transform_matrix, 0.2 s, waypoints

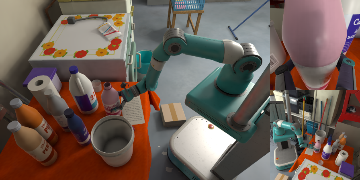R 424 459 780, 31 93 -21, 95 -32 1, 70, tips 0 -42 122, 10 42 123, -10 43 123. Camera -68 696 1462, 52 -42 -74, -68 -74 -5
matrix: 0.060 0.949 0.311 0.424 0.198 -0.316 0.928 0.459 0.978 0.006 -0.207 0.780; gripper: 0.070; thumb: 0.000 -0.042 0.122; index: 0.010 0.042 0.123; middle: -0.010 0.043 0.123

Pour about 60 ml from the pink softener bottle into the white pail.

matrix: 0.060 0.949 0.311 0.424 0.197 -0.316 0.928 0.456 0.979 0.005 -0.206 0.796; gripper: 0.055; thumb: 0.000 -0.016 0.119; index: 0.010 0.020 0.121; middle: -0.010 0.019 0.121
